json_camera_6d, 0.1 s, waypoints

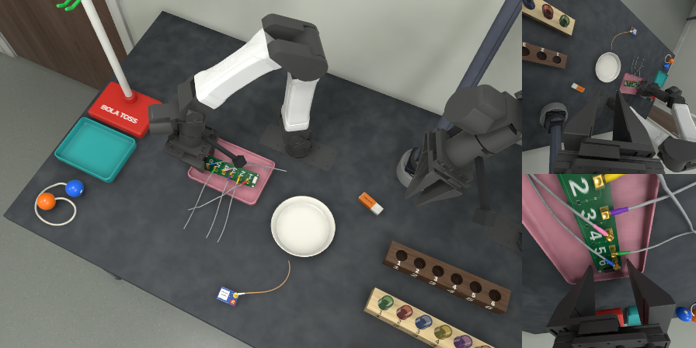R -138 -33 1161, -16 40 90, -38 82 -43, 56. L 272 41 804, -53 45 72, -83 -46 -32, 26. Camera 1048, -1 -44 -90
{"right": {"position": [-0.138, -0.033, 1.161], "rotation": [0.910, 0.413, -0.026, -0.384, 0.819, -0.427], "gripper": 0.056}, "left": {"position": [0.272, 0.041, 0.804], "rotation": [-0.188, 0.769, -0.611, -0.829, -0.458, -0.321], "gripper": 0.026}}

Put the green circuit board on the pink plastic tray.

{"right": {"position": [-0.133, -0.037, 1.152], "rotation": [0.914, 0.405, -0.028, -0.376, 0.820, -0.432], "gripper": 0.055}, "left": {"position": [0.272, 0.041, 0.804], "rotation": [-0.183, 0.770, -0.611, -0.835, -0.450, -0.316], "gripper": 0.025}}
